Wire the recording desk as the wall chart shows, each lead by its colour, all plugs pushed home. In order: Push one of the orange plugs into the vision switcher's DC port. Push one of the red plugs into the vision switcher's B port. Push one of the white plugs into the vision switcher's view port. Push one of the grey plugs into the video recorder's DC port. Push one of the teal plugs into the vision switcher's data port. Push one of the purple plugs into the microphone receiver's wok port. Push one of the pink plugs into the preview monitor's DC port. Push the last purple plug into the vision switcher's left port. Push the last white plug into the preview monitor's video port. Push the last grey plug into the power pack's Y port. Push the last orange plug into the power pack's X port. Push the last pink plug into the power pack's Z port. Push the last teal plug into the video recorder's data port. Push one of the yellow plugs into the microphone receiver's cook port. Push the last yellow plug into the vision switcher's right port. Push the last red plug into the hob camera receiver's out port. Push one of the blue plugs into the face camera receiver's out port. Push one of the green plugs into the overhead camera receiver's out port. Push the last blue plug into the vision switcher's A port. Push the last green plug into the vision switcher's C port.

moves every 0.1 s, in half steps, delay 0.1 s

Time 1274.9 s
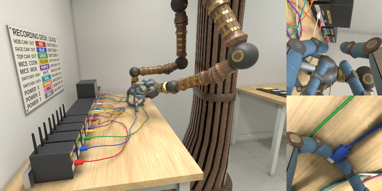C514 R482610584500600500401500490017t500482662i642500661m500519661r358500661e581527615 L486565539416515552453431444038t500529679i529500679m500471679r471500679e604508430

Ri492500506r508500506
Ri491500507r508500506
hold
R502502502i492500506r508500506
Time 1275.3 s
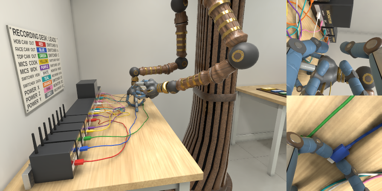C514 R482610584500600500401500490017t500482662i638500664m500519662r362500664e581527615 L486565539416515552453431444038t500529679i529500679m500471679r471500679e604508430

R502496502i491500506
R502490502
R502486502r508500505
R502480502i493500505r508500505
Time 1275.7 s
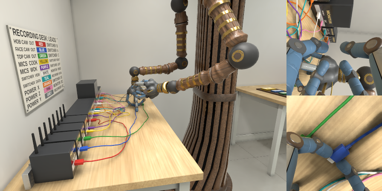C514 R482608584500600500401500490017t500482662i631500669m500519662r368500669e581527615 L486565539416515552453431444038t500529679i529500679m500471679r471500679e604508430

R502474500i492500504r508500505
R502468500i495500503r509500505
R502466500i499500500
R502468500i497500501
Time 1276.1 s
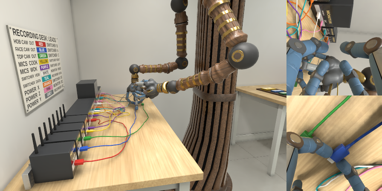C514 R482603584500600500401500490017t500482662i623500674m500519662r377500674e582527615 L486565539416515552453431444038t500529679i529500679m500471679r471500679e604508430

R502480500r503500501
Ri495500502r503500501
Ri495500502r503500501
hold
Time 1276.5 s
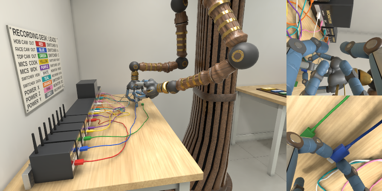C514 R482599584500600500401500490017t500482662i617500676m500519662r384500677e582527615 L486565539416515552453431444038t500529679i529500679m500471679r471500679e604508430

hold
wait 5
R498490502498494506500
R496480504496488514500t500505497m500493495e523494527
R494472506495482522500m500492495
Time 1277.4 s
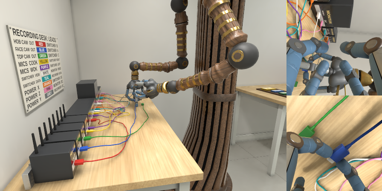C514 R481598584497600499401497487017t500482662i617500676m500519662r384500677e582526616 L486565539416515552453431444038t500529679i529500679m500471679r471500679e604508430

R492470506493478526500t500505497
R490468504491476526500m500492495
R488468502489476526500t500505497
R488470500487476526500i499500501
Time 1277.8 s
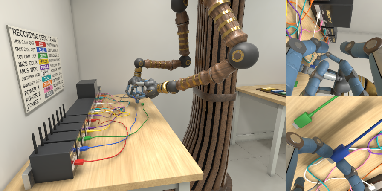C514 R479591585479597492407478471016t500483662i617500676m500518661r384500677e590524624 L486565539416515552453431444038t500529679i529500679m500471679r471500679e603508430

R490472498487476526500
R490474496487476526500
R490474496485476526500
R490474494483476524500
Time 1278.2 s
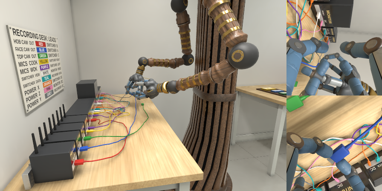C514 R475585584464591477420458458016t500483662i616500677m500518661r384500677e598521631 L486565539416515552453431444038t500529679i529500679m500471679r471500679e603508430

R490476492481478522500
R490480490479478522500
R490480488479476522500e507482542
R488480488478476520500
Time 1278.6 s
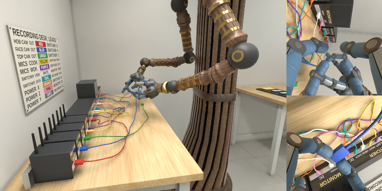C514 R472580581456579458436439453016t500483662i616500677m500518661r384500677e603517638 L486565539416515552453431444038t500529679i529500679m500471679r471500679e603508430

R490482486476476521500
R490484484476478519500
R490486482476478517500
R489486478474476517500
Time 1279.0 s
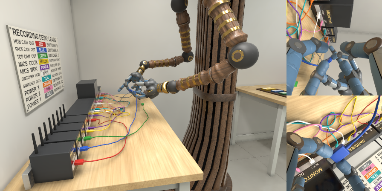C514 R469575577454565439454424454016t500483662i616500677m500518661r384500677e601514646 L486565539416515552453431444038t500529679i529500679m500471679r471500679e603508430

R487488476472476517500
R487488476472478515500
R489490472472478513500
R489490468472478511500
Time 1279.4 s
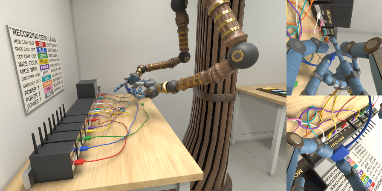C514 R467572571461546420470412464016t500483662i616500677m500518661r384500677e595515648 L486565539416515552453431444038t500529679i529500679m500471679r471500679e604508430

R489492466472478511500
R491494464472478509500
R491494464472478507500
R491494460472476505500
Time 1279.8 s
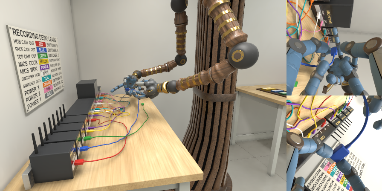C514 R465570564473525407482404480016t500483662i616500677m500518661r384500677e585521639 L486565539416515552453431444038t500529679i529500679m500471679r471500679e604508430

R491496460472478505500
R495498466478482503500e443516435
R497500474486488500500
R499500478488490500500
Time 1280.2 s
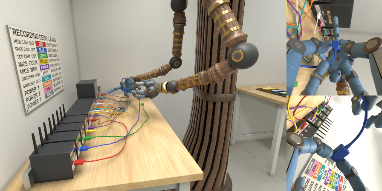C514 R463569556486506401486401496016t500483662i616500677m500518661r384500677e571526624 L486565539416515552453431444038t500529679i529500679m500471679r471500679e604508430

R498498480488490500500e456508409
R502502480490490500500e451504383
R503506478490490500500e443498375
R501500478490490498500e437490389
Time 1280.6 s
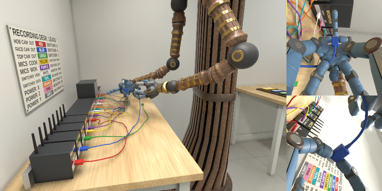C514 R464569551494495400487401505016t500483662i616500677m500518661r384500677e559527599 L486565539416515552453431444038t500529679i529500679m500471679r471500679e604508430

R498492488e454490433
hold
hold
hold
